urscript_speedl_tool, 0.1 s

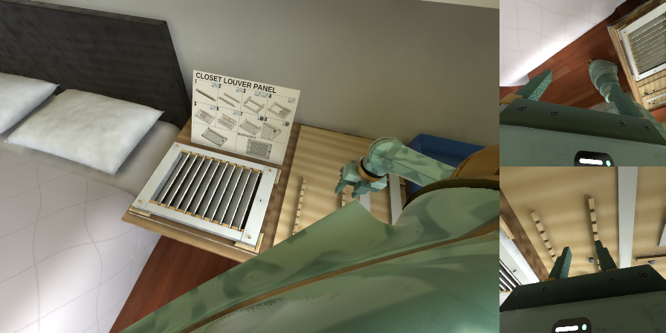R 314 614 314, -9 100 3, 96 9 -27, 45. L -537 148 58, 0 100 0, 88 0 47, 110. Base. Head -28 56. Camera 1515, 0 83 56, 100 0 0

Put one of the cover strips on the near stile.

speedl(in_tool([0.070, 0.225, 0.032, -0.15, 0.00, 0.00]), a=5) # right
rq_move(150) # right
speedl(in_tool([0.000, 0.000, 0.000, 0.00, 0.00, 0.00]), a=5) # left
rq_move(0) # left
set_base([0.000, 0.000, 0.00])
set_head([0.00, 0.00])
